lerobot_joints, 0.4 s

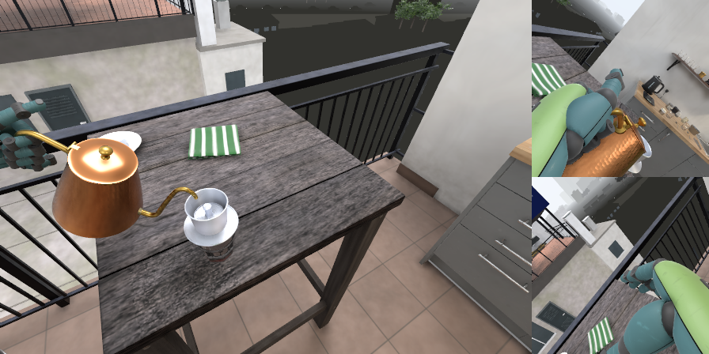R joints 82 41 -18 121 77 -88 111, 439 -115 458, 19 94 -30, 98 -21 -5, 96, tips 15 -12 123, 21 106 124, 4 106 125, -13 107 122, -28 104 102. L joints -25 48 68 112 137 -84 34, 291 415 235, -2 -99 -16, -100 3 -7, 0, tips 54 -100 78, 24 -47 58, 6 -43 52, -12 -39 47, -29 -43 60. Camera 129 27 456, 69 23 -69, 32 -95 0
{"right_j1.pos": 82.4, "right_j2.pos": 40.8, "right_j3.pos": -17.9, "right_j4.pos": 121.5, "right_j5.pos": 77.0, "right_j6.pos": -88.5, "right_j7.pos": 110.9, "right_grip.pos": 100, "right_thumb_x.pos": 14.9, "right_thumb_y.pos": -12.0, "right_thumb_z.pos": 123.1, "right_index_x.pos": 21.1, "right_index_y.pos": 105.6, "right_index_z.pos": 124.2, "right_middle_x.pos": 3.9, "right_middle_y.pos": 106.3, "right_middle_z.pos": 125.3, "right_ring_x.pos": -12.6, "right_ring_y.pos": 106.7, "right_ring_z.pos": 121.6, "right_little_x.pos": -28.2, "right_little_y.pos": 104.3, "right_little_z.pos": 102.2, "left_j1.pos": -25.2, "left_j2.pos": 47.7, "left_j3.pos": 67.8, "left_j4.pos": 112.3, "left_j5.pos": 136.6, "left_j6.pos": -83.7, "left_j7.pos": 33.6, "left_grip.pos": 0, "left_thumb_x.pos": 54.3, "left_thumb_y.pos": -99.9, "left_thumb_z.pos": 77.8, "left_index_x.pos": 23.7, "left_index_y.pos": -47.4, "left_index_z.pos": 58.1, "left_middle_x.pos": 5.8, "left_middle_y.pos": -42.9, "left_middle_z.pos": 52.2, "left_ring_x.pos": -12.5, "left_ring_y.pos": -39.2, "left_ring_z.pos": 46.8, "left_little_x.pos": -28.6, "left_little_y.pos": -43.3, "left_little_z.pos": 60.2}

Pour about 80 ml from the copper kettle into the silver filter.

{"right_j1.pos": 82.3, "right_j2.pos": 40.8, "right_j3.pos": -17.8, "right_j4.pos": 121.5, "right_j5.pos": 77.1, "right_j6.pos": -88.5, "right_j7.pos": 110.9, "right_grip.pos": 100, "right_thumb_x.pos": 14.9, "right_thumb_y.pos": -12.0, "right_thumb_z.pos": 123.1, "right_index_x.pos": 21.1, "right_index_y.pos": 105.6, "right_index_z.pos": 124.3, "right_middle_x.pos": 3.9, "right_middle_y.pos": 106.3, "right_middle_z.pos": 125.3, "right_ring_x.pos": -12.6, "right_ring_y.pos": 106.7, "right_ring_z.pos": 121.6, "right_little_x.pos": -28.2, "right_little_y.pos": 104.3, "right_little_z.pos": 102.2, "left_j1.pos": -25.4, "left_j2.pos": 49.2, "left_j3.pos": 68.7, "left_j4.pos": 113.4, "left_j5.pos": 135.8, "left_j6.pos": -83.7, "left_j7.pos": 34.5, "left_grip.pos": 0, "left_thumb_x.pos": 54.9, "left_thumb_y.pos": -100.0, "left_thumb_z.pos": 77.7, "left_index_x.pos": 23.6, "left_index_y.pos": -48.8, "left_index_z.pos": 55.8, "left_middle_x.pos": 5.3, "left_middle_y.pos": -45.5, "left_middle_z.pos": 53.2, "left_ring_x.pos": -12.1, "left_ring_y.pos": -40.4, "left_ring_z.pos": 46.6, "left_little_x.pos": -28.6, "left_little_y.pos": -43.6, "left_little_z.pos": 59.7}
